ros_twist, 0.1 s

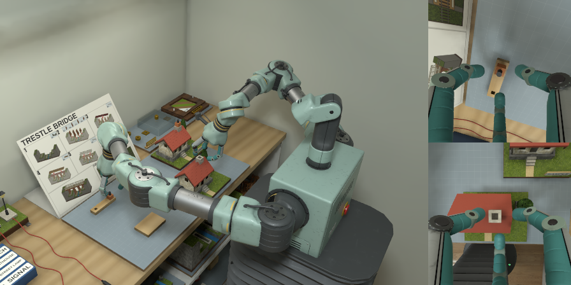R 478 -127 160, 41 2 -91, -47 -85 -23, 45, tips 0 -32 146, 26 14 146, -25 15 146. L 687 148 81, 14 0 -99, -71 -70 -10, 51, tips 0 34 147, 29 -17 147, -29 -16 147. Base. Camera -225 998 1134, 42 -71 -57, -84 -54 5

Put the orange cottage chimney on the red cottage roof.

right_twist: {linear: {x: -0.130, y: -0.170, z: 0.105}, angular: {x: 0.00, y: 0.00, z: 0.00}}
right_gripper: {position: 0.056}
right_thumb: {thumb_x: 0.000, thumb_y: 0.000, thumb_z: 0.000}
right_index: {index_x: 0.000, index_y: 0.000, index_z: 0.000}
right_middle: {middle_x: 0.000, middle_y: 0.000, middle_z: 0.000}
left_twist: {linear: {x: 0.000, y: 0.000, z: 0.000}, angular: {x: 0.00, y: 0.00, z: 0.00}}
left_gripper: {position: 0.051}
left_thumb: {thumb_x: 0.000, thumb_y: 0.000, thumb_z: 0.000}
left_index: {index_x: 0.000, index_y: 0.000, index_z: 0.000}
left_middle: {middle_x: 0.000, middle_y: 0.000, middle_z: 0.000}
cmd_vel: {linear: {x: 0.000, y: 0.000}, angular: {z: 0.00}}
